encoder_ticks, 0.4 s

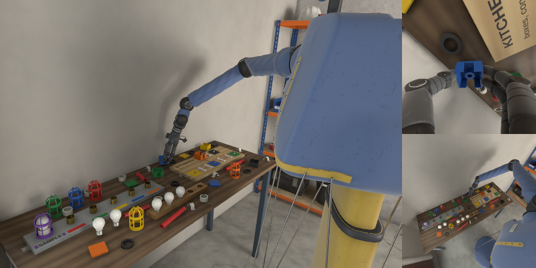R joints 78 63 -111 93 -38 -10 0, 781 -498 58, 33 12 -94, -44 90 -4, 52, tips 0 -37 175, 15 36 177, -15 40 178. Torso joints 912. Base. Camera 239 964 744, 21 -92 -32, -97 -23 5
2934,2766,785,3111,1617,1931,2045,52,0,-37,175,15,36,177,-15,40,178,912,0,0,2048

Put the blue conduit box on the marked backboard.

2949,2826,819,3246,1504,1758,2442,37,0,-4,164,15,10,170,-15,8,169,913,0,0,2048
